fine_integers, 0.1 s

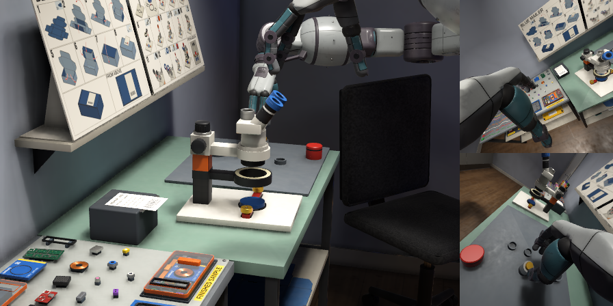R 798 -350 101, 0 1 -100, 17 99 1, 48, tips 21 24 153, 34 92 155, 9 92 155. L 567 444 426, 0 0 -100, -100 0 0, 119, tips 22 14 152, 30 -130 154, 6 -130 154. Base. Camera 436 1716 662, 21 -93 -30, -98 -22 1
79812,-34978,10126,-2639,-31275,-194,4842,2144,2352,15326,3360,9217,15472,940,9250,15471,56719,44441,42613,-22197,22224,-35,11900,2155,1360,15192,2990,-12962,15359,581,-13013,15448,0,0,0

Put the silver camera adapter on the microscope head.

80019,-35419,9531,-2673,-31317,0,4844,2160,2313,15331,3340,9292,15456,893,9277,15464,56692,44459,42618,-22202,22231,-44,11900,2155,1359,15193,2990,-12960,15360,581,-13012,15448,10,4,0
